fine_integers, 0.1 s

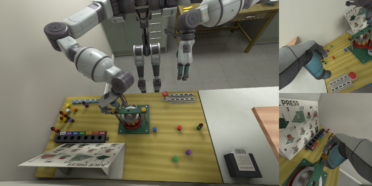R 711 -201 233, 0 0 -100, 9 -100 0, 22, tips 21 36 153, 33 81 153, 8 76 154. L 548 206 349, 1 0 -100, -100 1 -1, 59, tips 21 -18 153, 34 -98 155, 9 -98 155. Base. Camera 1045 53 899, -55 -11 -82, -2 99 -13
71071,-20051,23333,31361,1389,-55,2249,2122,3560,15298,3305,8078,15289,801,7621,15437,54830,20647,34877,-22032,22304,-89,5924,2110,-1814,15303,3404,-9768,15451,885,-9788,15478,0,0,0

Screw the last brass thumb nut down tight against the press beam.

71133,-20243,23333,30753,6277,-49,3206,2322,2961,15298,3305,8778,15389,801,8321,15437,54849,20592,34981,-22024,22296,-107,5934,2122,-1789,15303,3402,-9784,15451,878,-9735,15472,-10,-3,-1
